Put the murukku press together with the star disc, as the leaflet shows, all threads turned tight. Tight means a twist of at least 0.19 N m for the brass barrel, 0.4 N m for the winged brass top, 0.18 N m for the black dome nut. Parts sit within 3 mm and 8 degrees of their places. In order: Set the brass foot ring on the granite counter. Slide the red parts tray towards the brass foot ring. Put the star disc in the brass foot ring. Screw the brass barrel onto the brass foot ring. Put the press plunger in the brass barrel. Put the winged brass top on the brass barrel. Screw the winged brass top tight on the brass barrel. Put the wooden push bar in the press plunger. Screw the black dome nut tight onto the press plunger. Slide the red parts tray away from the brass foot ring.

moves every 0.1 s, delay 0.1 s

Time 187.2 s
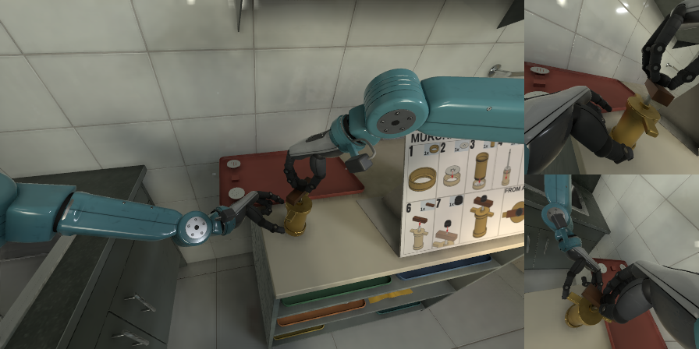C540 R523572329501600499424502565016t515530624i524560624m506562625e610523292 L512600329590542494493501400052t515499624i515407625m506457574e410544286 E490540

R500505500500552500500e468478516
R500505501500556500500e457477520
R501505501501558500500e450478520
R501504500501558500500e446484519
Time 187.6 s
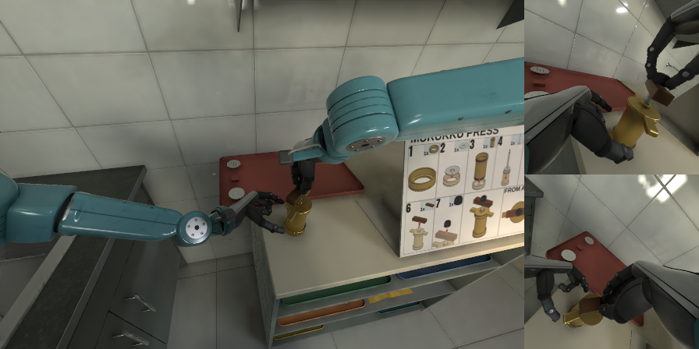C540 R523572329500600498500502600016t515530624i524560624m506562625e598514298 L512600329590542494493501400052t515499624i515407625m506457574e410544286 E490540

R501504500500558499500e446490517
R500505500500558499500e446484509
R501505500500558499500e447479501
R501504500501558499500e452481497
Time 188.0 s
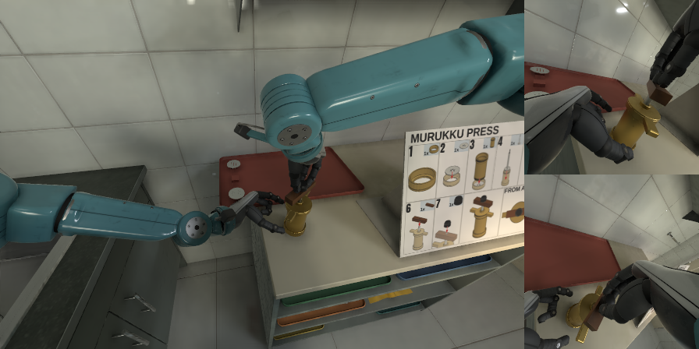C540 R523572329499600498566502575016t515530624i524560624m506563625e577507303 L512600330590542494493501400052t515499624i515407625m506457574e410544286 E490540

R501504500501558499500e458488497
R501504501501558500500e468498500
R501504501501544500500t503517495m499491497
R501504501501522500500
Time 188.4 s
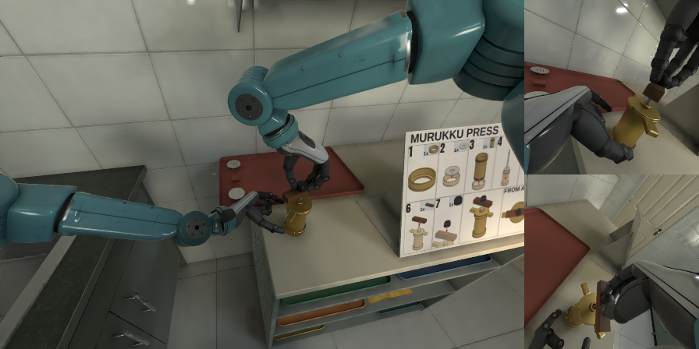C540 R523572329499600500600501494016t515530624i524560624m506563625e560501303 L512600330590542494493501400052t515499624i515407625m506457574e410544286 E490540

hold
hold
hold
R500501501
R500498501501497500500
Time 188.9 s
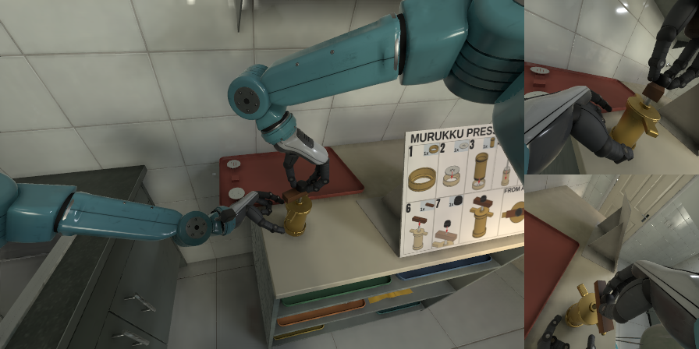C540 R523572329499600500599501483016t516530624i524560624m506562625e558503303 L512600330590542494493501400052t515499624i515407625m506457574e410544286 E490540

R500498501501477500500
R500499501501456500500t501514496i499495499m500492497
R500499500501445500500t500512497m500493498e523488491
R500499500500443500500t500514496m500492497
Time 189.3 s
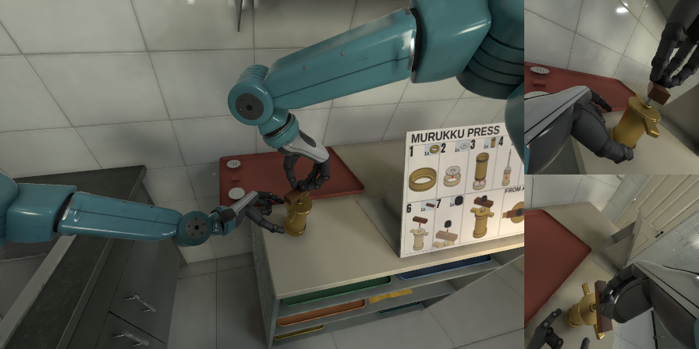C540 R523572329499600499600501505016t516530624i524561625m506562625e562501302 L512600329590542494493500400052t515499624i515407625m506457574e410544285 E490540

R500500500500443500500t500516495i498493498
R500500500500443500500t500517494m500491496e545500491
R500500499500443500500
R500500499500443500500e554512487
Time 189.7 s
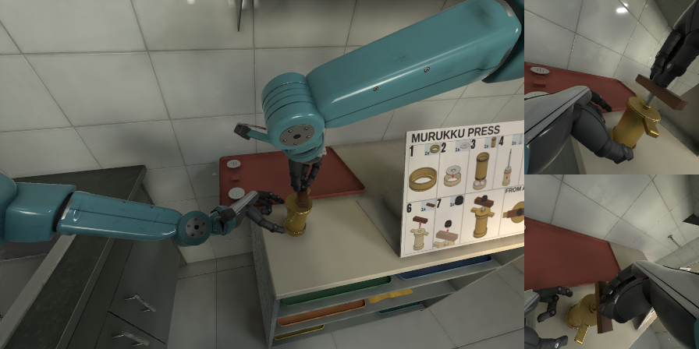C540 R523572329500600499555501583017t516530624i523561625m506562625e577498298 L512600329590542494493501400052t515499624i515407625m506457574e410544285 E490540

R500500499499444500500
R501500499499444500500
R501500499499447501500e545526485
R501500500499450501500
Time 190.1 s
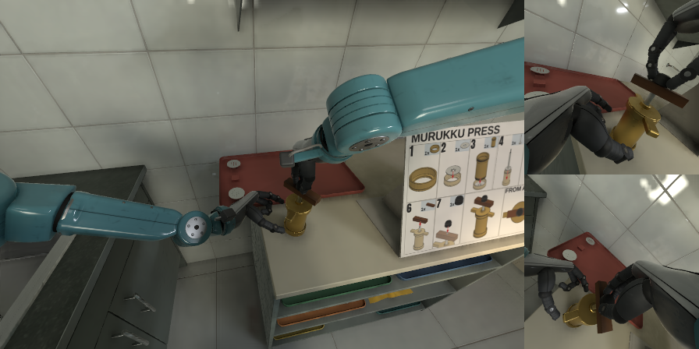C540 R523571329502600499477501597017t516530624i523561625m506562625e599506293 L512600329590542494493500400052t515499624i515407625m506457574e410544285 E490540

R501500500499453501500
R501500501499455501500
R500500501500456500500e508526505
R500500501500454500500e501536514
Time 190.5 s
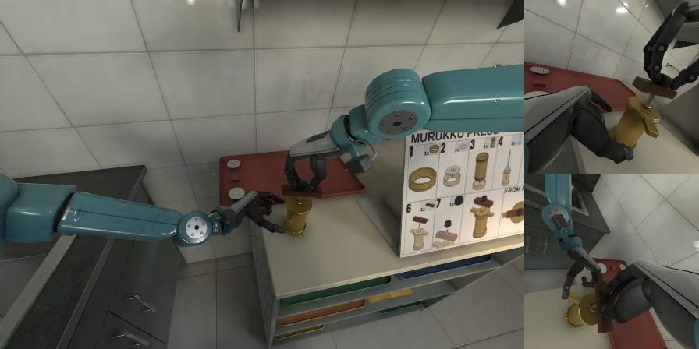C540 R523572329501600500420501560017t516530624i523561625m506562625e610515289 L512600329590542494493500400052t515499624i515407625m506457574e410544285 E490540

R501500500499452500500
R502500500499448500500
R501500500500444499500
R500500500500442499500
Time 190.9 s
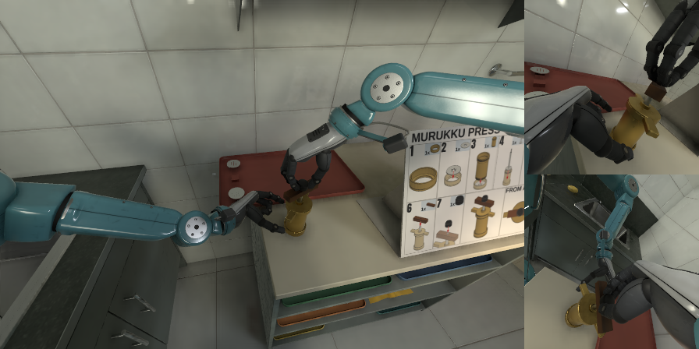C540 R523571328501600500400501495017t516530624i523561625m506562625e607527296 L512599329590542494493501400052t515499624i515407625m506457574e410543285 E490540

R500501501500442499500
R500501501500442499500t499516495e453504524
R500500500500443499500
R500502500500459499500
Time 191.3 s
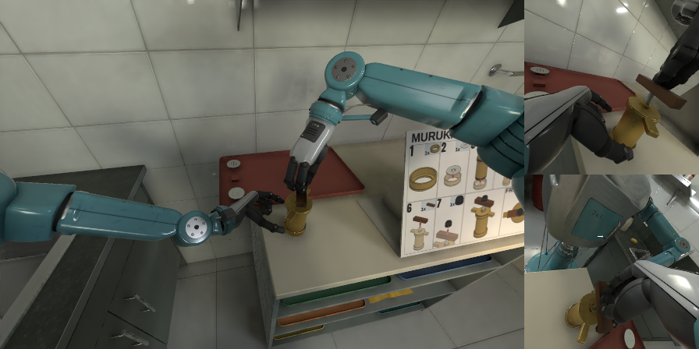C540 R523571329500600501429501430017t516530624i523561625m506562625e591531307 L512599329590542494493500400052t515499624i515407625m506457574e410544285 E490540

R500506501e484499505
R501507501501512498500e510498496
R500505500501538498500e532500488
R500505500501553498500e545501481
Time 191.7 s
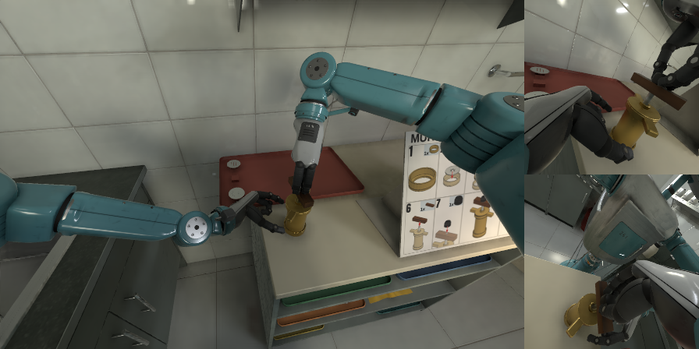C540 R523572329499600501461501408016t515530624i523560625m506562625e584531310 L512600329590542494493501400052t515499624i515407625m506457574e410544286 E490540

R500505501500558499500e546497477
R500505501500559500500e545495473
R500505501500559500500e538491473
R500505501500556500500
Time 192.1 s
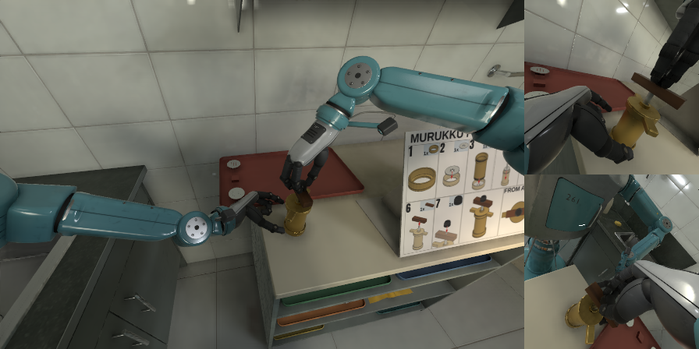C540 R523572329501600501412502453016t514530624i523560625m506562625e601530301 L512600330590542494493501400052t515499624i515407625m506457574e410544286 E490540

R500505501500552500500
R500505501500549500500
R501505501500547500500
R501505501500547500500
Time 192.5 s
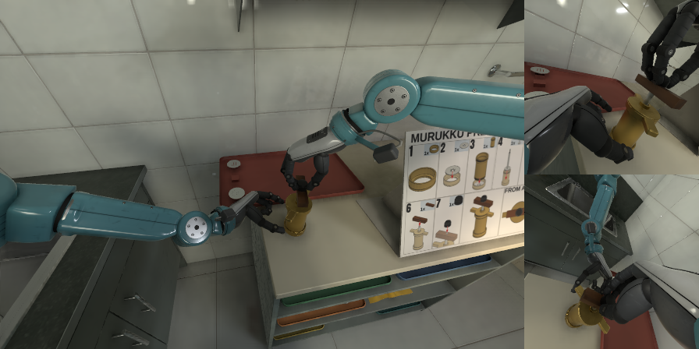C540 R523572329502600500407502536016t514530624i523560625m506562625e610525293 L512600329590542494493501400052t515499624i515407625m506457574e410544286 E490540

R500505501500548500500e488479503
R500505501500550500500e477475509
R501505501500552500500e467475514
R501505501500555500500e458476518
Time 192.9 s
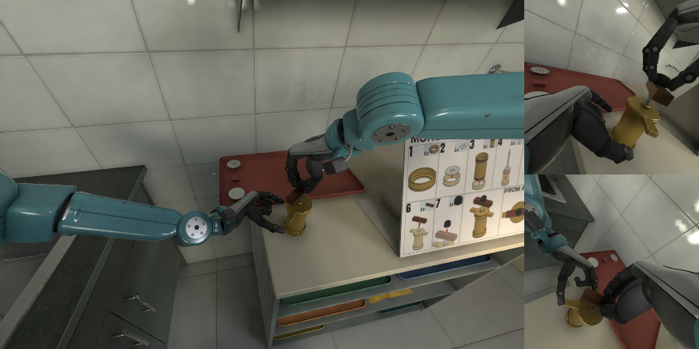C540 R523572329501600499443502582016t514530624i523560625m506562625e606517293 L512600330590542494493501400052t515499624i515407625m506457574e410544286 E490540

R501505501501558499500
R501505500501559499500t502517495
R501505500501558499500e446489517
R501505500500558499500e448489511
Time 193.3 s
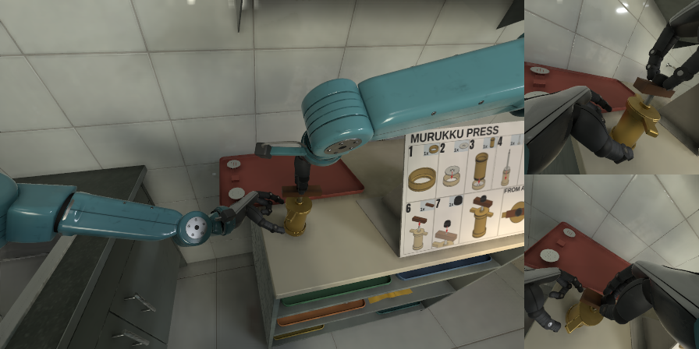C540 R523572329500600499518501598016t514530624i523560625m506562625e588509301 L512600330590542494493501400052t515499624i515407625m506457574e410544286 E490540

R501505500500558499500e448485504
R501505500500558499500e452483498
R502504500501558499500e456486496
R501504500501559499500e464495498
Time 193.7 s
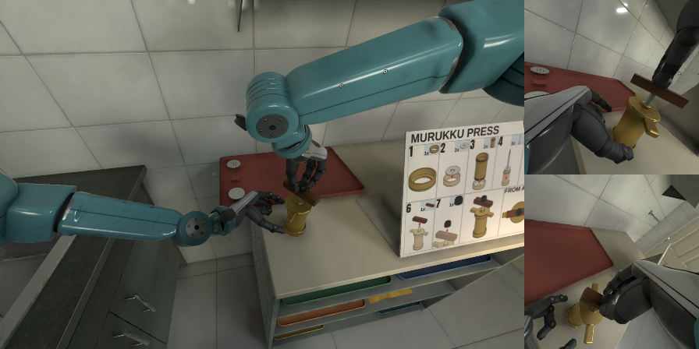C540 R523572329499600499585502553016t514530624i523560625m506563625e567502303 L512600329590542494493500400052t515499624i515407625m506457574e410544286 E490540

R501504501501546500500e477503502
R500504501501524500500e490502501
R501504500e497501501
Rt503517495
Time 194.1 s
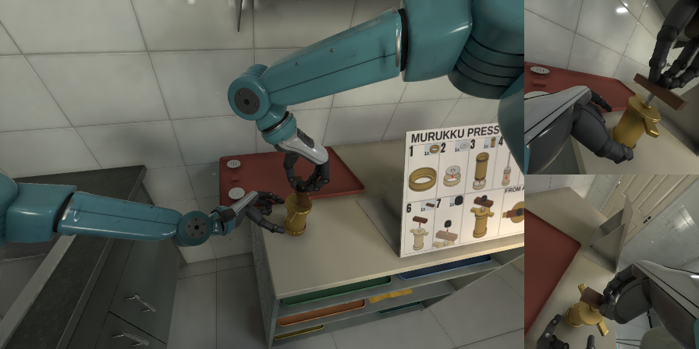C540 R523572329499600500599501484016t514530624i523560625m506563625e557501302 L512600329590542494493500400052t515499624i515407625m506457574e410544285 E490540

hold
hold
R500501501
R500498501501496500500
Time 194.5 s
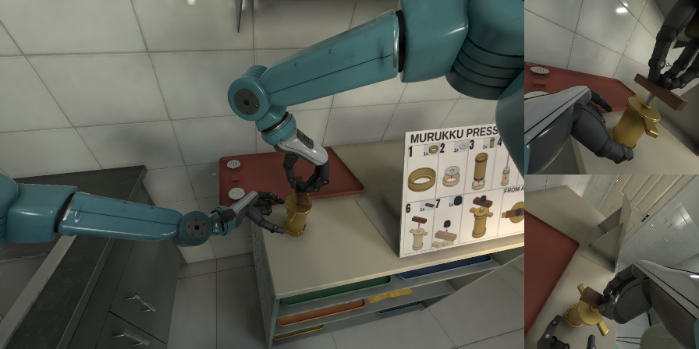C540 R523573329499600500599501483016t515530624i523560625m506562625e557501302 L512600330590542494493501400052t515499624i515407625m506457574e410544286 E490540

R500498501501477500500
R500499501501457500500
R500499500501446500500e523488491
R500499500500443500500
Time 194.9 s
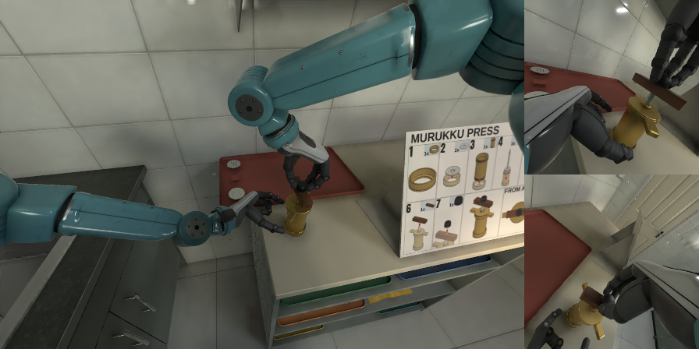C540 R523572329499600499599501515017t516530624i523561625m506562625e561499301 L512600330590542494493500400052t515499624i515407625m506457574e410544285 E490540

R500500500500443500500
R500500499500443500500e545500491
R500500499500443500500
R500500499500443500500e554512488
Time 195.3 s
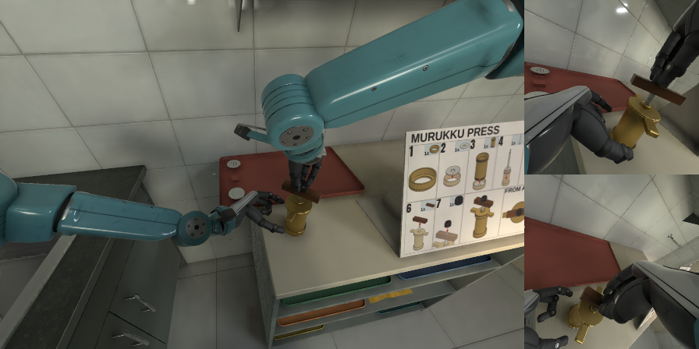C540 R523572329500600499556501583017t516530624i523561625m506562625e576497297 L512600329590542494493501400052t515499624i515407625m506457574e410544285 E490540

R500500500500443500500
R501500499499444500500e554524485
R501500499499447500500
R501500500499450501500
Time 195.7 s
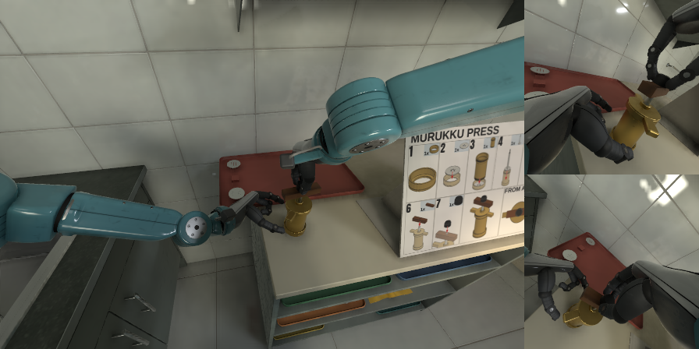C540 R523572329501600499477501597017t516530624i523561625m506562625e598504292 L512600329590542494493501400052t515499624i515407625m506457574e410544285 E490540

R501500501499454501500t500516495e525522492
R501500501499457501500
R500500501499457500500e510530506
R500500501500455500500e504543515
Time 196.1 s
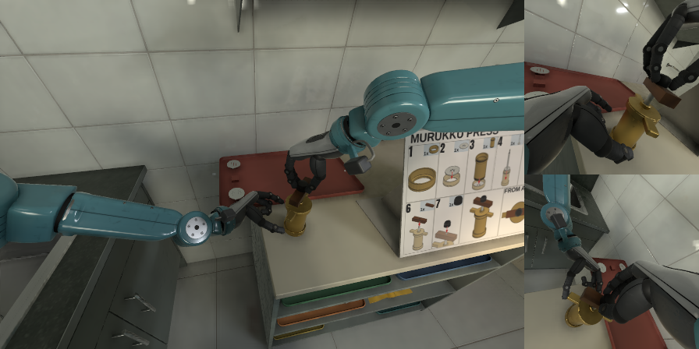C540 R523572329502600500420501561017t516530624i523561625m506562625e609514289 L512600330590542494493501400052t515499624i515407625m506457574e410544285 E490540

R501500501500452500500e495543519
R502500500500448500500
R501500500500445500500
R500500500500443499500
